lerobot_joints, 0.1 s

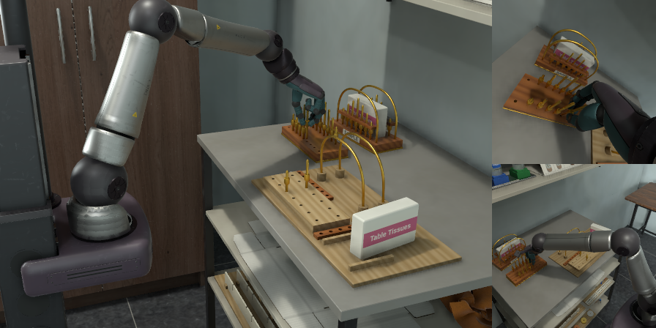R joints -33 31 -10 77 -23 44 49, 630 226 85, -1 0 -100, 98 -18 -1, 5, tips 16 37 124, 23 58 125, 6 55 126, -10 42 57, -22 41 52. Torso joints 503. Base. Camera -50 -1226 668, 30 86 -41, 94 -33 0
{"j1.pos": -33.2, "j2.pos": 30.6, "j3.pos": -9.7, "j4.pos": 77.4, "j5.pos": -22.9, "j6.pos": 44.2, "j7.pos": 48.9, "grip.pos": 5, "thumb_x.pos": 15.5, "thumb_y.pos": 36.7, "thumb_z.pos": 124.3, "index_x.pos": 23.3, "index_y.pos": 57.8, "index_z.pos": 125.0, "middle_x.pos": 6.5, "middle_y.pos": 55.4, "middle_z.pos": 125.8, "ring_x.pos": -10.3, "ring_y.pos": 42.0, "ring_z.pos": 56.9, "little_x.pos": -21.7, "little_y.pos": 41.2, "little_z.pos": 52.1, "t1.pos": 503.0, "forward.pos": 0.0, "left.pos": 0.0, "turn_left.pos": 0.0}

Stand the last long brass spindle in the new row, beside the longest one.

{"j1.pos": -33.2, "j2.pos": 30.8, "j3.pos": -9.9, "j4.pos": 77.6, "j5.pos": -23.2, "j6.pos": 43.8, "j7.pos": 49.0, "grip.pos": 0, "thumb_x.pos": 16.2, "thumb_y.pos": 46.1, "thumb_z.pos": 121.5, "index_x.pos": 22.5, "index_y.pos": 53.7, "index_z.pos": 123.5, "middle_x.pos": 5.8, "middle_y.pos": 49.8, "middle_z.pos": 123.1, "ring_x.pos": -10.0, "ring_y.pos": 41.9, "ring_z.pos": 56.9, "little_x.pos": -21.2, "little_y.pos": 40.8, "little_z.pos": 52.4, "t1.pos": 503.0, "forward.pos": 0.0, "left.pos": 0.0, "turn_left.pos": 0.0}
